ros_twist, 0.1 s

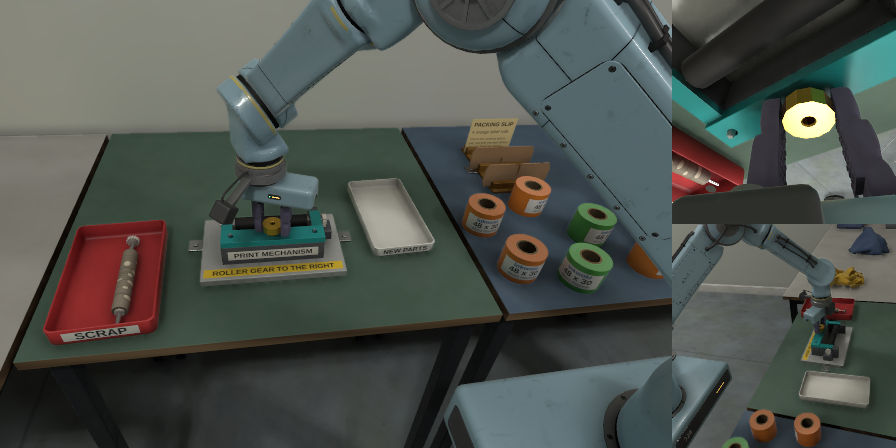R 456 420 76, 0 0 -100, -35 -94 0, 28. Camera -63 432 510, 75 -18 -64, -18 -98 7

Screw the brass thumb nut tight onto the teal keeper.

twist: {linear: {x: 0.021, y: -0.020, z: 0.000}, angular: {x: -0.01, y: -0.02, z: -2.06}}
gripper: {position: 0.018}
